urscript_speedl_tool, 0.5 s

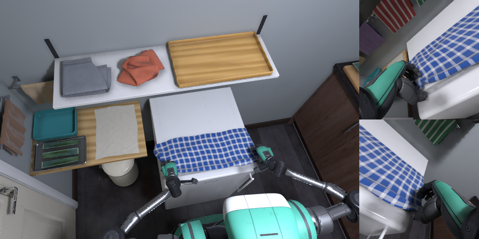R 482 1317 476, -2 99 15, -20 -15 97, 45, tips 15 17 124, 21 76 125, 4 76 125, -12 78 122, -28 80 109. L 12 1320 384, -3 99 14, 19 14 -97, 46, tips 15 -16 124, 21 -77 125, 4 -77 125, -12 -77 122, -28 -79 109. Base. Camera 1360, 4 88 47, 100 -4 0

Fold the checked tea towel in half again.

speedl(in_tool([0.000, 0.008, -0.020, -0.02, 0.01, 0.00]), a=5) # right
rq_move(137) # right
set_thumb([0.000, 0.000, 0.000]) # right
set_index([0.000, 0.000, 0.000]) # right
set_middle([0.000, 0.000, 0.000]) # right
set_ring([0.000, 0.000, 0.000]) # right
set_little([0.000, 0.000, 0.000]) # right
speedl(in_tool([-0.001, -0.007, -0.022, 0.02, 0.00, 0.00]), a=5) # left
rq_move(134) # left
set_thumb([0.000, 0.000, 0.000]) # left
set_index([0.000, 0.000, 0.000]) # left
set_middle([0.000, 0.000, 0.000]) # left
set_ring([0.000, 0.000, 0.000]) # left
set_little([0.000, 0.000, 0.000]) # left
set_base([0.000, 0.000, 0.000])
